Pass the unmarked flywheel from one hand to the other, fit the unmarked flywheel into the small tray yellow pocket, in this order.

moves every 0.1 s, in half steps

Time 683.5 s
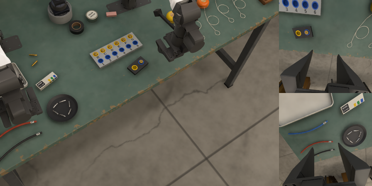C561 R417794400499600503589500545075 L550795467498600502589501545075

R500500500500500500460 L500500500500500500460
R515500510499496497460 L503500495498500499460
R539498525495490492466 L507500485495500497466
R566500542493482489500 L512498474490500496500
R586500554490474486500 L519496467489500495500
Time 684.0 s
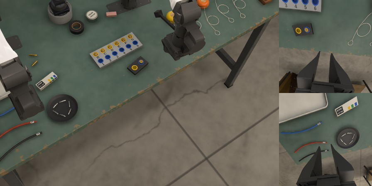C561 R426794405504600501585497553032 L551795464500600498589501545032

R599502560489470484500 L521494459485500493500
R606500564487470483500 L523494453484500492500
R608500568488470481500 L525492449482500491500
R604498571488470481500 L526490448482500491500
R603498570490468482500 L526488448480500490500
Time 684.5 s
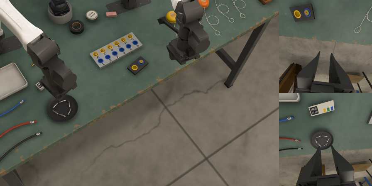C561 R451794420519598494568492573032 L556793454507599485589500545032

R608496566489468484500 L528488449480500490500
R611496563487468483500 L525486449480500490500
R613496562487470483500 L528484449480500490500
R613500562487470483500 L523482448480500490500
R613504564486468484500 L525484449480500490500
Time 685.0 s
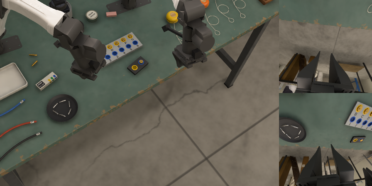C561 R477794435534593491546492588032 L562789442515594469589501545032

R612506566486466484500 L527482451482500491500
R608508566487466483500 L527478451482500491500
R606506564489468484500 L522476450480500490500
R607506567489468484500 L522476455480500490500
R607510567489470484500 L522478457482500491500
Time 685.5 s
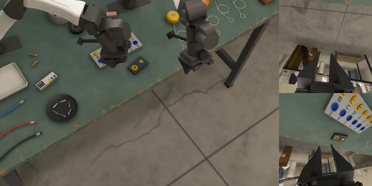C561 R503795450549587493520496598032 L568784431522587455589501545032

R602520567489472484500 L517474459484500492500
R591538558491478487500 L518474464485500493500
R579556547 L516476467487500494500
R564562541498494499500 L513482472489500495500
R552554533 L512486477490500496500
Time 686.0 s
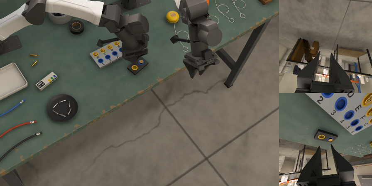C561 R521805462555583496508500600032 L571778425526580447589501545032

R534536524 L507492481492500497500
R518518513
hold
L499504494500502500500
R500506500500500500500
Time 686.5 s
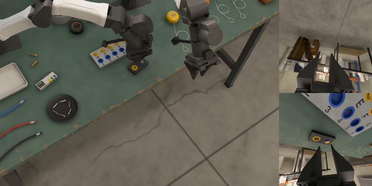C561 R525808464556583496508500600032 L572777423527579445589501545032

hold
hold
R501506503
R502510504
R507514507499500497500
R511518509
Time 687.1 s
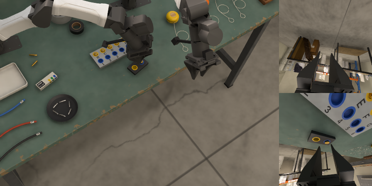C561 R525809465557582496507500600032 L572777423527579445589501545032

R509522508499500497500
R504520505
R499520502
R499516502
R501512503 L499502497
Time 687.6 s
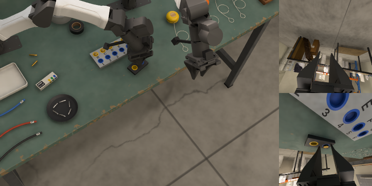C561 R526813466558582496507500600032 L572777423527579445589501545032

R502508501
hold
hold
R499508502
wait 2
R500502500
R503500499
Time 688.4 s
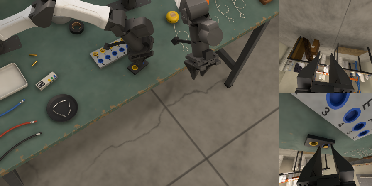C561 R527812465558581496507500600032 L572777423527579445589501545032

R506498506
R509500508
R505508503
R501514503
R499514502
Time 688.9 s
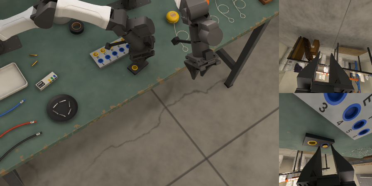C561 R528812466559581496507500600032 L572777423527579445589501545032

hold
hold
R496512502501500503478
hold
hold
hold
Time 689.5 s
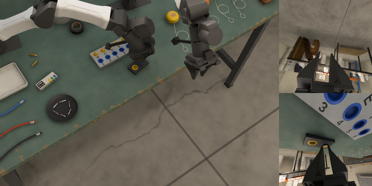C561 R528812466559581496507500600015 L572777423527579445589501545032

R496510502
R496504502501500503495
R499498502501500503504
R500488504
R502476504
R501468503
R501468503
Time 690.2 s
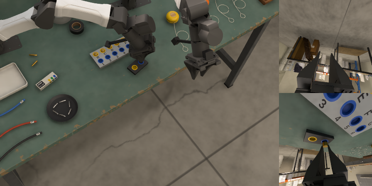C561 R528809466558581496507500600015 L572777423527579445589501545032

R501480503
hold
hold
hold
R488488493508504495500 L482502484492500505500
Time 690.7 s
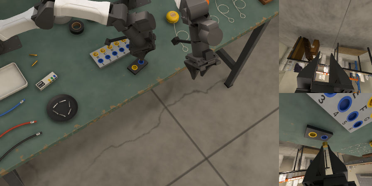C561 R528806466558581496507499600015 L572777423527579444589501545032

R474472481515508491500 L465504469486498510500
R457458475524512484500 L448506455478496517500
R452446467527514479500 L437504446473494521500
R448442462531516477500 L428500445469494523500
R447444464533516478500 L427496447468494525500
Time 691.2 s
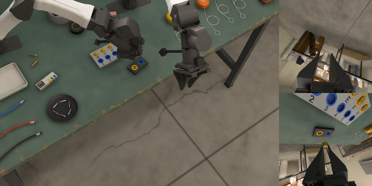C561 R518797459568573506516477596015 L559780411518570431585523546032

R445454468533516478500 L424496452470496526500
R444462469533516478500 L422496455471496527500
R445470470533516481500 L416496461473498528500
R450472471533516481500 L410494467472500530500
R453474473534516479500 L407494475474500531500
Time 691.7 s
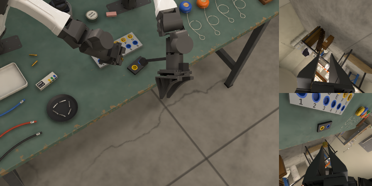C561 R505790451580559513523450583015 L540780402506556417576552540032

R455478474533516478500 L410494481475502532500
R455478474533514478500 L412492489477504533500
R455480474533514478500 L412490497477506533500
R453480473533516478500 L410492504479506534500
R455480474533516478500 L410494512480508535500
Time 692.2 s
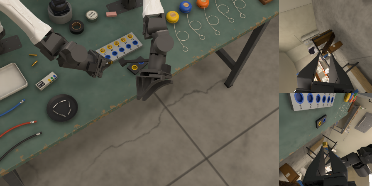C561 R495787444590541515523426564015 L519779400490540409559576527032

R455478474533516478500 L410494523482508536500
R457476475533514478500 L411494532483510534500
R455476474533514478500 L412492542483512534500
R453478473533514478500 L415490548485514535500
R453478473533516478500 L418492562486514536500
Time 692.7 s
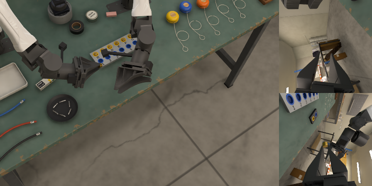C561 R484783437597522511516409538015 L499779408473523406537592512032

R455478474533516478500 L421494573488516535500
R457480475533516478500 L423496584490518534500
R457484475532514480500 L429496586491518532500
R457488475531514481500 L440494583492516531500
R457490478530512483500 L448496576494514529500
